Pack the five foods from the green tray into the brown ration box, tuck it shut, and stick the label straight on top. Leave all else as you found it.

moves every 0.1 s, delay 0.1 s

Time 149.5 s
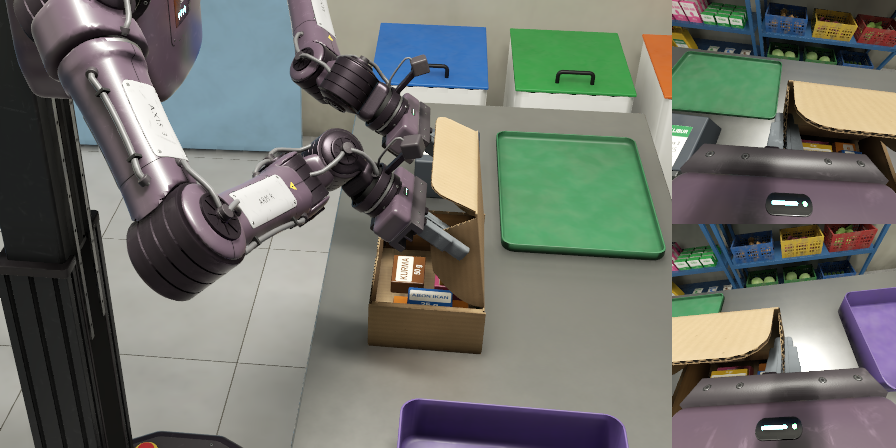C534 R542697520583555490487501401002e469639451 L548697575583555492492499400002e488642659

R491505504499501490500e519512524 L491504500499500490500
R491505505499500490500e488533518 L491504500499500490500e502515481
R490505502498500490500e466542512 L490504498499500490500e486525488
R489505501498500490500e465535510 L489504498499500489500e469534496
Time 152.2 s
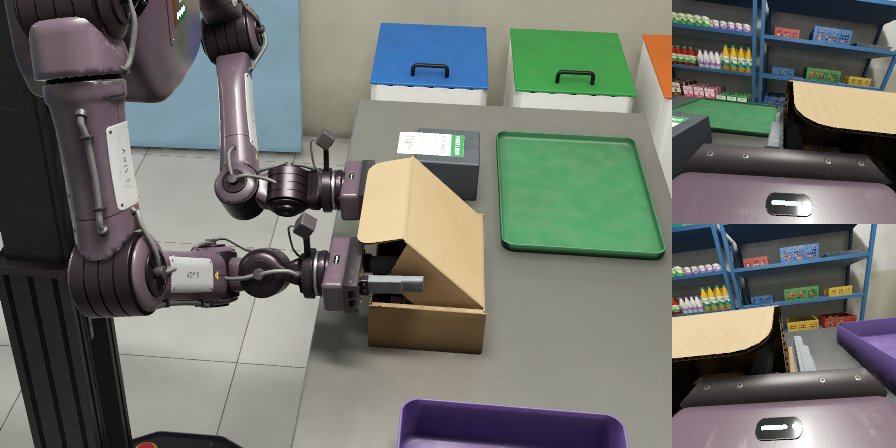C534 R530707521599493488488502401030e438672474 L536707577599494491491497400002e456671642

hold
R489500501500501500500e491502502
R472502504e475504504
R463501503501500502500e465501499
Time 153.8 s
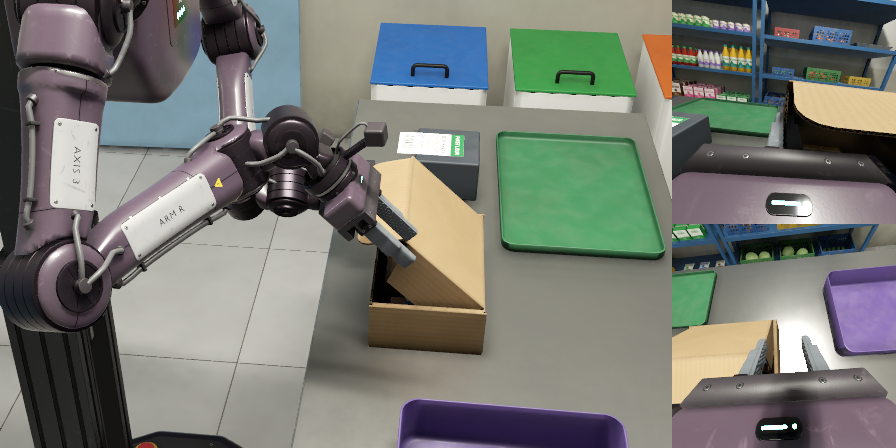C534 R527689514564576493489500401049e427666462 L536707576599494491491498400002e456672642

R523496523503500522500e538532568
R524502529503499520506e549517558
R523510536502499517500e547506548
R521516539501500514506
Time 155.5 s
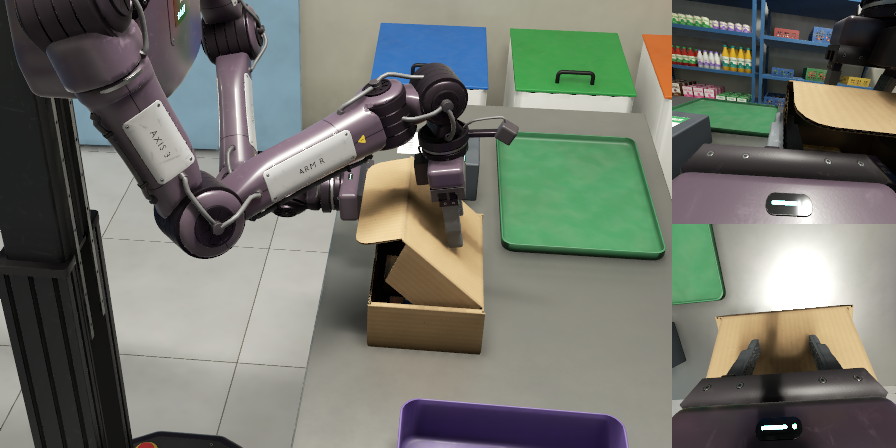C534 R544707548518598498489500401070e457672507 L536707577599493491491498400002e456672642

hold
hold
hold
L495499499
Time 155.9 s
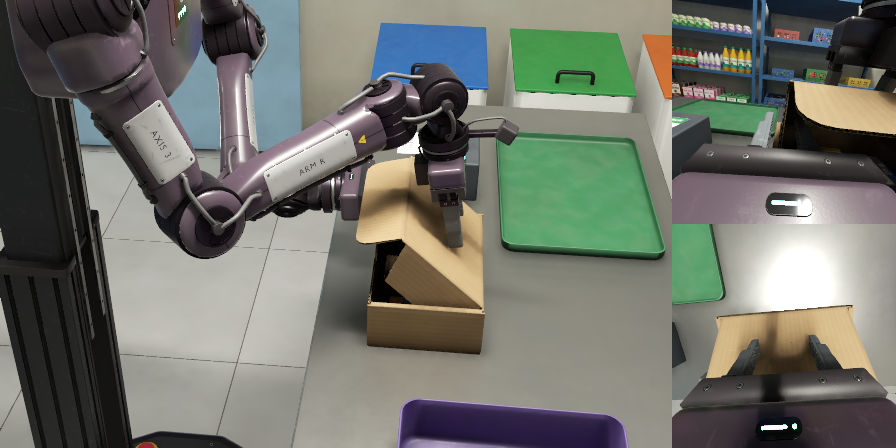C534 R544707548518598498489500401070e457672507 L536707577599493491491497400030e456672641

L480500501e483503502
L464501502500500501500e467504504
R497500500 L457500498500500502500e460502503
L456498492501500504500e458500501
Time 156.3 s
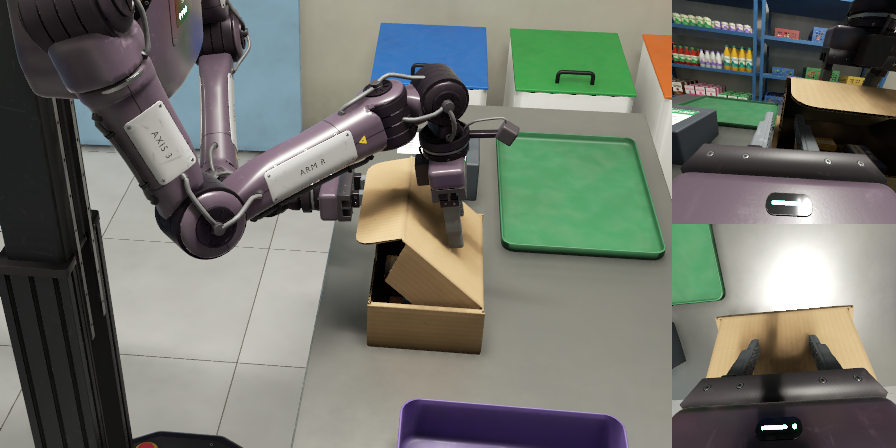C534 R544707548518598498489500401070e457672507 L523708577599495491491497400030e444672643

L458494482502501508500e457499499
L462491474503501511500e457498496
L465489470503501513500e456496490
L470490472502502512500e460495487
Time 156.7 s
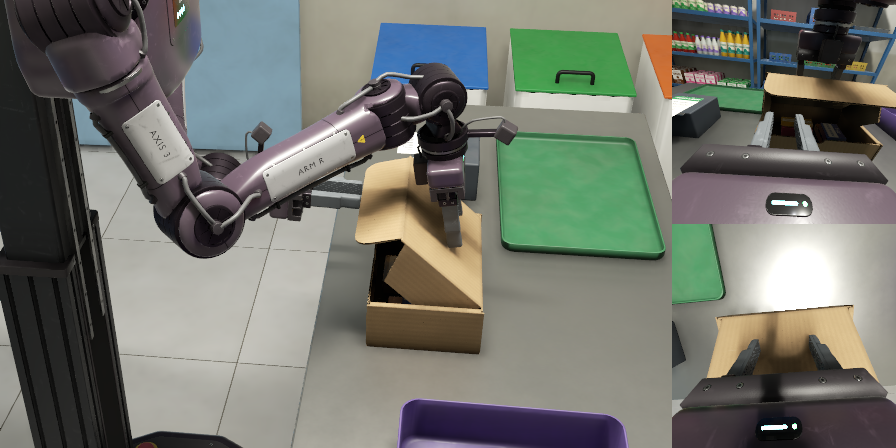C534 R544707548518598498489500401070e457673507 L508705568599509490490499400030e429672642

L482493484501501506500e477496492
hold
hold
hold
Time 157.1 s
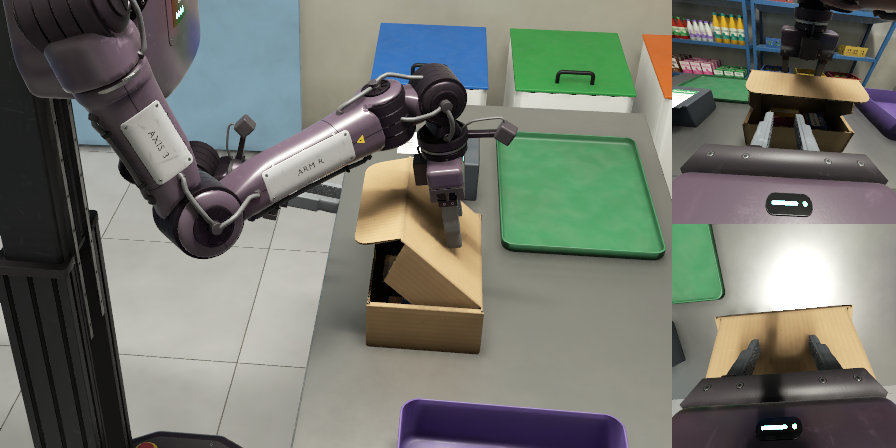C534 R543707548518598498489500401070e457672507 L502703562598517489489500401030e418670638

hold
hold
L498500499
L499500498
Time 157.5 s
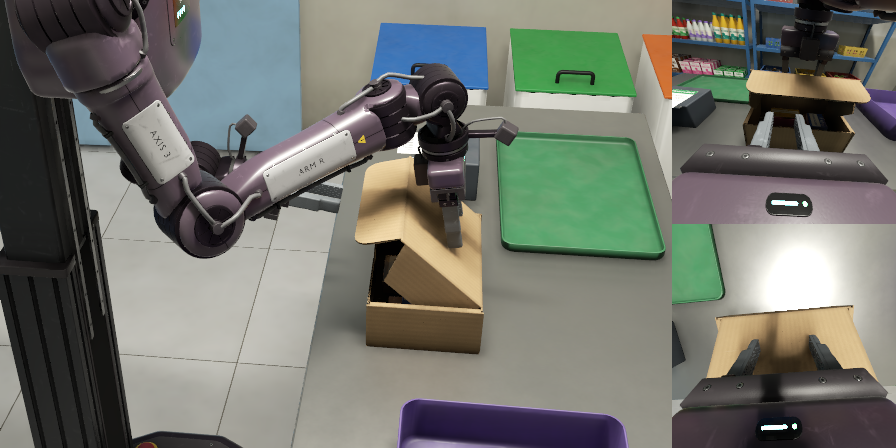C534 R543707548518598498489500401070e457672507 L502703563598517489489500401030e418670638

hold
hold
hold
R497500500 L501493492501500505500e493500494
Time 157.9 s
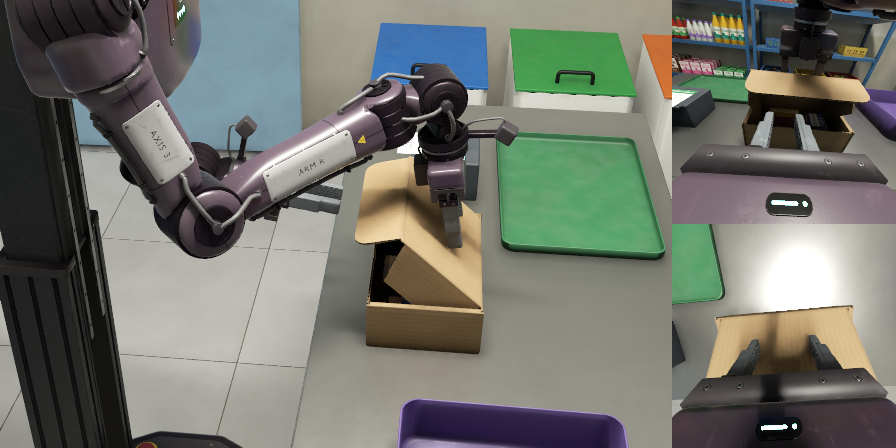C534 R544707548518598498489500401070e457672507 L502703562598517489489500401030e418671638

R496500501 L504487483501500509500e488500486
L507485477501500512500e492503478
L510485476502501512500
R499500499 L510491484501501508500
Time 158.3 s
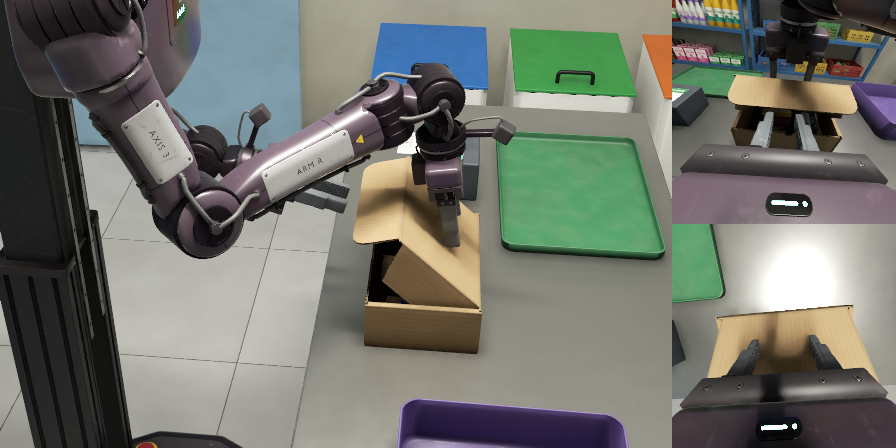C534 R543707548518598498489500401070e457673507 L506697553594533489489500401030e415672629

L508500494500500502500
L506508500500500497500
L505513501499500493500
L506515500499500491500
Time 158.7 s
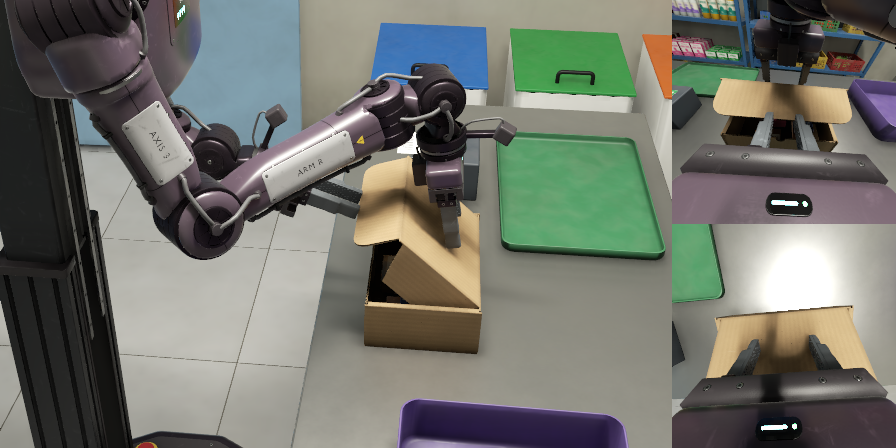C534 R543707548517598498489500401070e457673507 L509699552594532489489500401030e416673627

L508514498499500491500
L510512498499500492500
L511511498499500493500
L512510498
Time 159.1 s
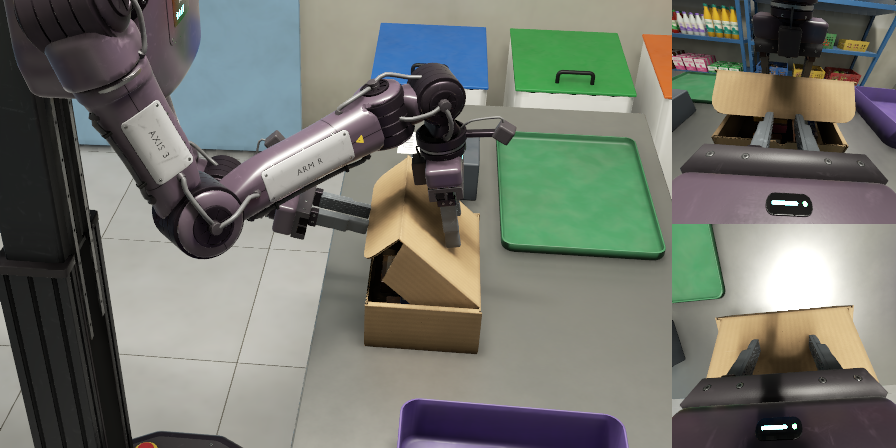C534 R543707548518598498489500401070e457673507 L514706551598518489489500401030e421674625

L513509498
L513507498
L513506498500500500500
L509503499
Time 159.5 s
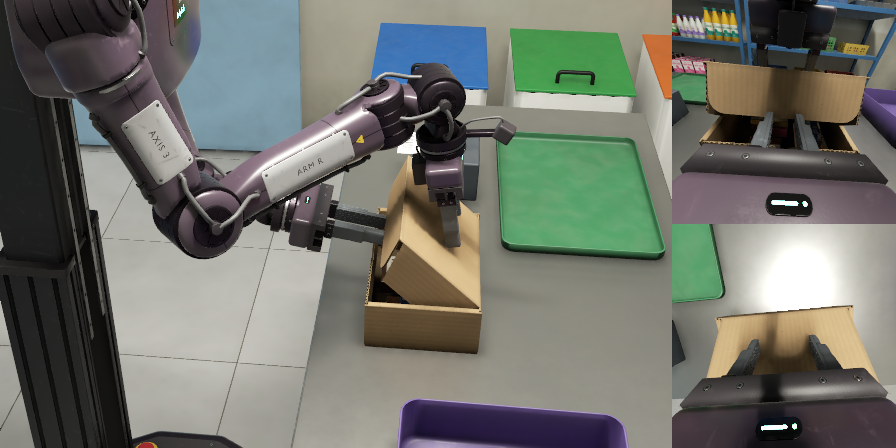C534 R543707548518598498489500401070e457673507 L519709551598517489489500401030e423675624

hold
hold
hold
R495502501 L496505500
R492505501 L494510500
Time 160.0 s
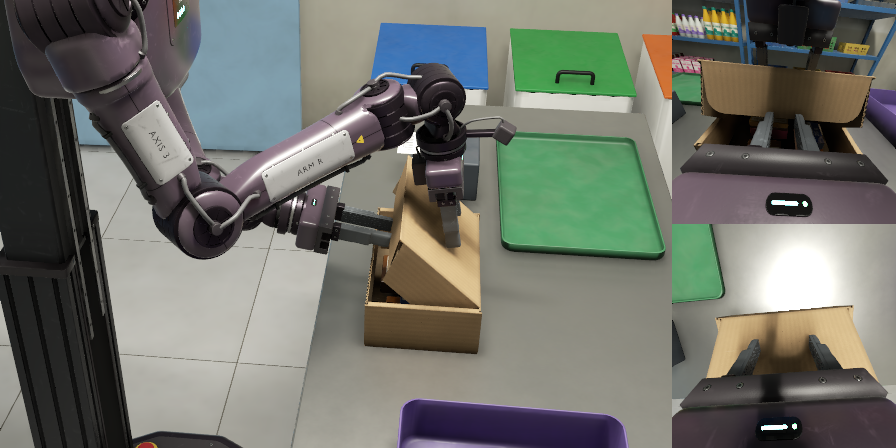C534 R543707548518598498489500401070e457673506 L520710551598517489489500401030e424676623

R492507500 L495509500
R492507500 L497506500
R493509501 L498503500
R493510501 L498500500
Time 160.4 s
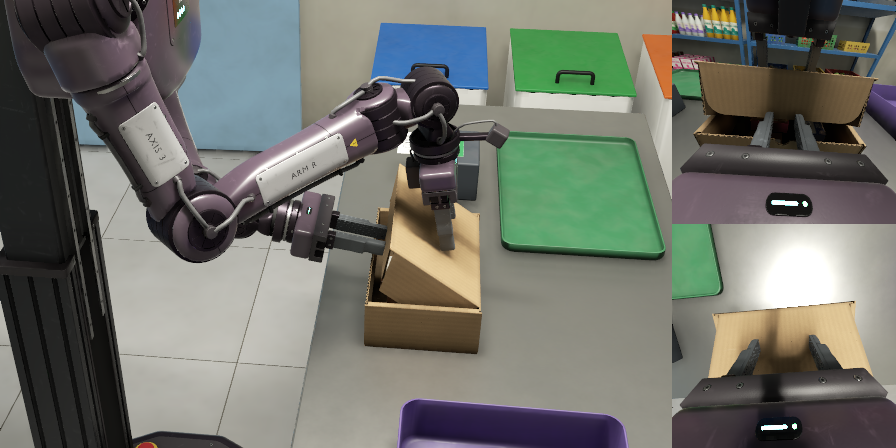C534 R541709548518598498489500401070e455673506 L518714551598518489489500401030e423675622

R494510501 L498498500
R495510501 L498498501
R495510501 L498497501
R495510501 L498497500
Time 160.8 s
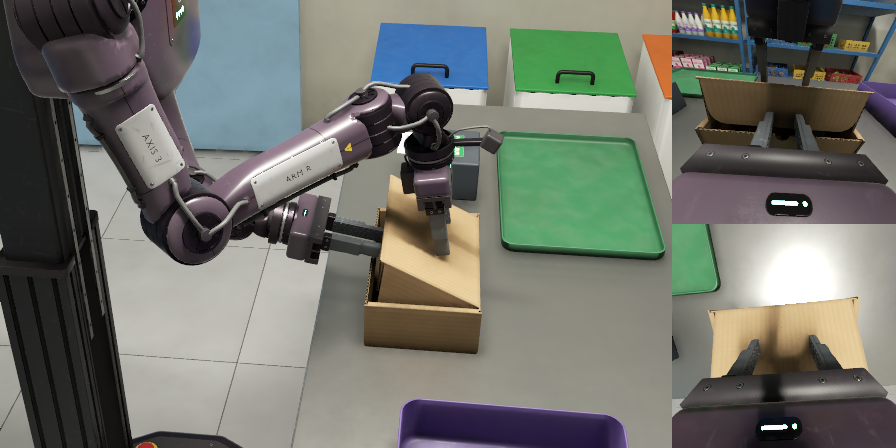C534 R539711548518598498489500401070e453674505 L517714551598518489489500401030e422675622

hold
hold
L502498500
hold
hold
